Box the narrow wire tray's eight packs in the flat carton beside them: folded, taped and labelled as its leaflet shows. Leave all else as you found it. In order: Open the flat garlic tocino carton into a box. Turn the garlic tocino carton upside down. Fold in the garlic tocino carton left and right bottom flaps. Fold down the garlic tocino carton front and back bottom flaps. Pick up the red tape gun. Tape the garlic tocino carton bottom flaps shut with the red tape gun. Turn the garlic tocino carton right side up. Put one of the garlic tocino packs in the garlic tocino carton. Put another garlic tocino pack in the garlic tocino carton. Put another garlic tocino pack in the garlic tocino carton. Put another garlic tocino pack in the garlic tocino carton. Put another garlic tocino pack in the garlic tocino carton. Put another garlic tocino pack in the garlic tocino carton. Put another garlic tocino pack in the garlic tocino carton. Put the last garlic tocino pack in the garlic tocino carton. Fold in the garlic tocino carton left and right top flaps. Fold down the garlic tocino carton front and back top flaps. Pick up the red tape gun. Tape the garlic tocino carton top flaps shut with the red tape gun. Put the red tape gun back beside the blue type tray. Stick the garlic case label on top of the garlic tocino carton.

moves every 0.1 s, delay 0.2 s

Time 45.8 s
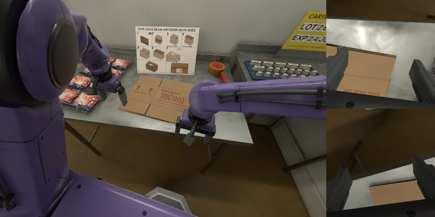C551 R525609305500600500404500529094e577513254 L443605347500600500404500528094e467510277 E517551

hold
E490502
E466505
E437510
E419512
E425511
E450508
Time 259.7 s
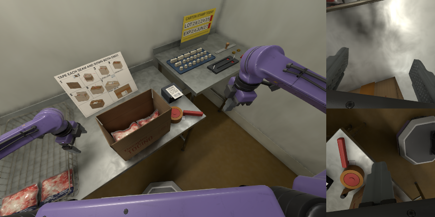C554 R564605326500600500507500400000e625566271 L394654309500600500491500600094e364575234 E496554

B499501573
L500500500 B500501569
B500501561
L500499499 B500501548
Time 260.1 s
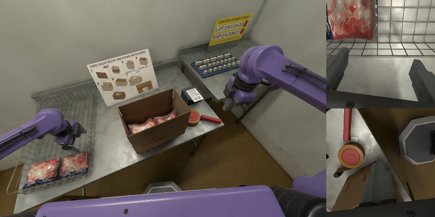C554 R564605327500600500507500400000e626566272 L393654309500600500491500600094e364576234 E496554

B499501532
L502499501 B499501515
R503500500 L503499502
hold
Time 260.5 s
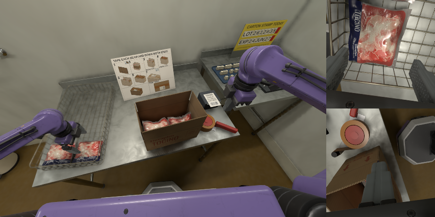C554 R564605327500600500507500400000e625566274 L393654309500600500491500600094e364576233 E496554

L501500501
hold
hold
hold
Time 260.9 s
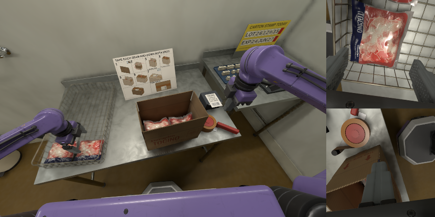C554 R564605327500600500507500400000e625566272 L394654310500600500491500600094e364576235 E496554

hold
hold
L501517498 B500500500
L502535496
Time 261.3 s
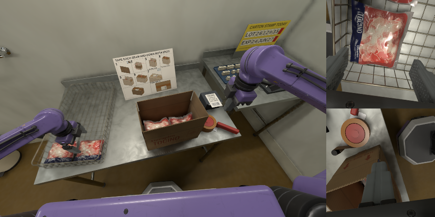C554 R564605327500600500507500400000e626566272 L394654310500600500491500600094e364576235 E496554

L503550494
L503553494
L502549495
L501542497
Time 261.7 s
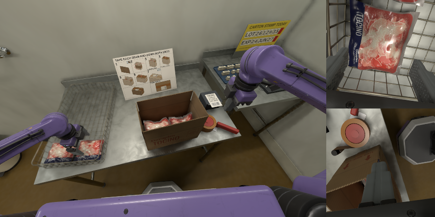C554 R564605327500600500507500400000e626566273 L394663309500600500491500600094e364576238 E496554

L501537499
L501533500
L500525499
L499517498500500500492
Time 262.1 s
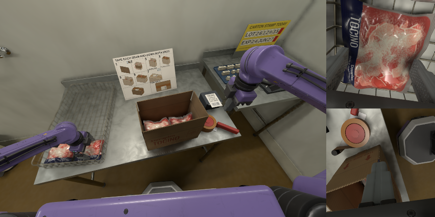C554 R564605327500600500507500400000e626566272 L395678308500600500491500600094e365578244 E496554

hold
L498512499499500500492
hold
L499510498499500500492
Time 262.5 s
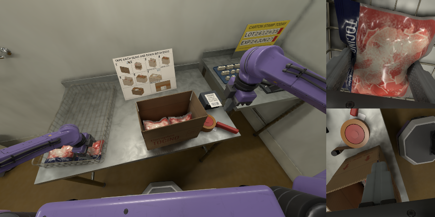C554 R564605327500600500507500400000e625566273 L394681309500600501491499600086e364579247 E496554

hold
L499510498499500500492
hold
L498510498499500500492
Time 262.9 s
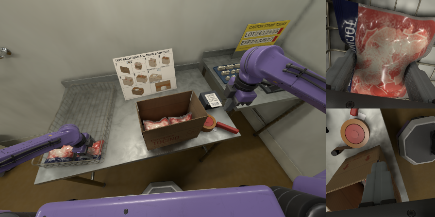C554 R564605327500600500507500400000e625566273 L394682309500600501491499600074e364579247 E496554

hold
L498510499500500500492
hold
L498510499500500500492
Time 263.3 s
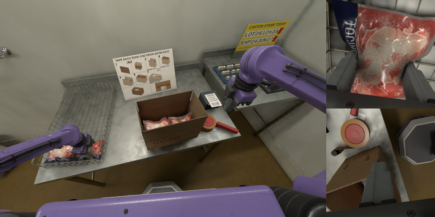C554 R564605327500600500507500400000e625566273 L395682308500600500492500600066e364579247 E496554

hold
L498510498499500500492
L498509499
L498508499499500500492
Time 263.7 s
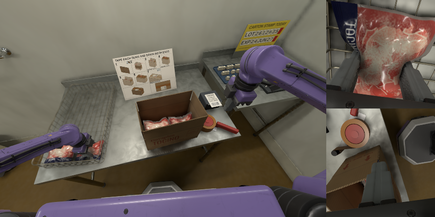C554 R564605327500600500507500400000e625566273 L395682309500600501492499600059e364579247 E496554

L498507499
L498506498
L498504498500500500492
L498500498500500500492
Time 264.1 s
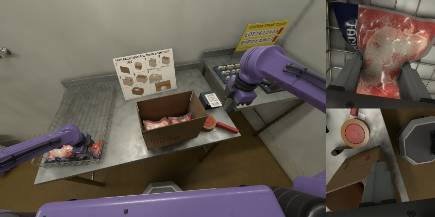C554 R564605327500600500507500400000e625566273 L395682308500600500492500600053e365579247 E496554

L498492499
L498480499
L499461500499500500492
L500442500
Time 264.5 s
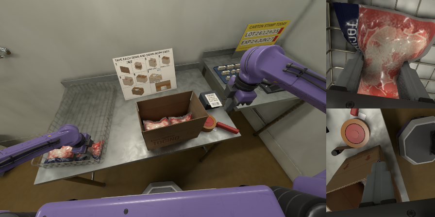C554 R564605327500600500507500400000e625566273 L395681308500600501492499600050e365578245 E496554

L501429500
L501429499
L500448500500500501492
L500472500
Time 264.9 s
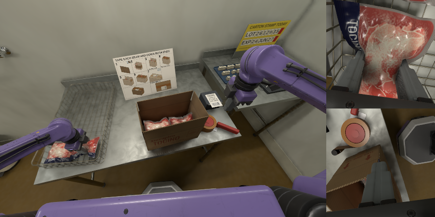C554 R564605327500600500507500400000e626566272 L395666307500600500491500600048e364576237 E496554

hold
L500497500
L500499500500500500492
hold
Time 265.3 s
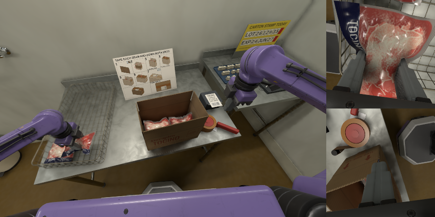C554 R564605327500600500507500400000e626566272 L395653307500600500491500600045e364576233 E496554

hold
hold
L500500500500500500492
hold
